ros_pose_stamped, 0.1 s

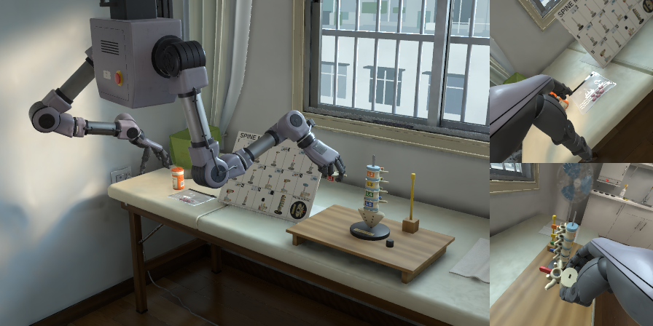R 480 -399 241, 37 7 -93, 20 -98 0, 34, tips 15 21 124, 23 70 125, 5 70 125, -12 43 56, -28 40 51. L 200 305 145, 0 0 -100, -100 0 0, 96, tips 15 12 123, 26 -105 124, 5 -106 125, -16 -106 122, -40 -102 103. Base. Camera -850 -1684 866, 57 76 -30, 80 -61 -1
right_pose: {position: {x: 0.4802, y: -0.3991, z: 0.2410}, orientation: {x: -0.976, y: -0.098, z: -0.192, w: 0.018}}
right_gripper: {position: 0.0343}
right_thumb: {thumb_x: 0.0152, thumb_y: 0.0210, thumb_z: 0.1244}
right_index: {index_x: 0.0226, index_y: 0.0705, index_z: 0.1252}
right_middle: {middle_x: 0.0050, middle_y: 0.0701, middle_z: 0.1252}
right_ring: {ring_x: -0.0118, ring_y: 0.0427, ring_z: 0.0559}
right_little: {little_x: -0.0276, little_y: 0.0396, little_z: 0.0509}
left_pose: {position: {x: 0.1999, y: 0.3050, z: 0.1448}, orientation: {x: -0.707, y: 0.707, z: 0.000, w: 0.000}}
left_gripper: {position: 0.0960}
left_thumb: {thumb_x: 0.0150, thumb_y: 0.0120, thumb_z: 0.1231}
left_index: {index_x: 0.0259, index_y: -0.1054, index_z: 0.1244}
left_middle: {middle_x: 0.0050, middle_y: -0.1062, middle_z: 0.1253}
left_ring: {ring_x: -0.0161, ring_y: -0.1063, ring_z: 0.1217}
left_little: {little_x: -0.0397, little_y: -0.1020, little_z: 0.1032}
base: {forward: 0.0000, left: 0.0000, turn_left: 0.000}

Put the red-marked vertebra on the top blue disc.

right_pose: {position: {x: 0.4811, y: -0.4188, z: 0.2840}, orientation: {x: -0.977, y: -0.098, z: -0.190, w: 0.018}}
right_gripper: {position: 0.0195}
right_thumb: {thumb_x: 0.0162, thumb_y: 0.0313, thumb_z: 0.1224}
right_index: {index_x: 0.0216, index_y: 0.0651, index_z: 0.1242}
right_middle: {middle_x: 0.0050, middle_y: 0.0649, middle_z: 0.1235}
right_ring: {ring_x: -0.0116, ring_y: 0.0428, ring_z: 0.0558}
right_little: {little_x: -0.0274, little_y: 0.0397, little_z: 0.0508}
left_pose: {position: {x: 0.2001, y: 0.3047, z: 0.1448}, orientation: {x: -0.707, y: 0.707, z: 0.000, w: 0.001}}
